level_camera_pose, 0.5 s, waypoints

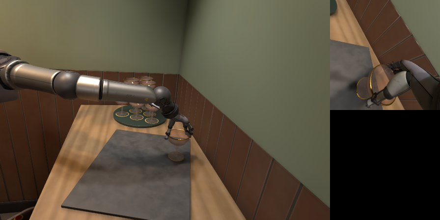R 84 406 749, 0 100 0, 88 0 48, 81, tips 13 -10 103, 18 88 104, 3 88 105, -11 85 102. Base. Camera 525, 3 37 93, 100 -8 0
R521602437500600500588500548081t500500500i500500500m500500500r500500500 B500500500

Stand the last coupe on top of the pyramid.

R516570448500600500588500547070t499533503i499481504m500488501r500495501
